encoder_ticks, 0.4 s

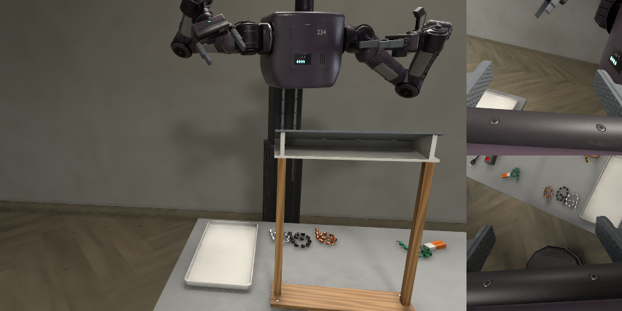R joints 96 137 -50 142 -73 49 -67, 276 -350 1313, 55 40 -73, 20 -92 -34, 110. L joints 4 52 22 133 -67 51 -113, 322 119 1335, -11 -99 -7, -99 11 4, 110. Torso joints 866. Base. Camera 1288 -552 1295, -94 21 -29, 22 98 -1
3136,3605,1482,3663,1222,2609,1289,110,2099,2634,2294,3559,1283,2633,765,110,866,0,0,2048

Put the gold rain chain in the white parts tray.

3089,3466,1352,3675,1341,2400,1378,63,2098,2634,2295,3558,1283,2633,764,110,866,0,0,2048
